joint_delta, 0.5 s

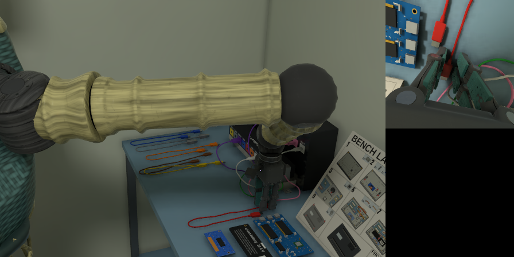R joints 110 64 37 102 92 55 -107, 658 -494 21, 0 0 -100, 63 77 0, 22. Torso joints 776. Base. Camera -471 -927 862, 76 47 -45, 53 -85 2

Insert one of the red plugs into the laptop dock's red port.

R502501500502500501501478 B500500500
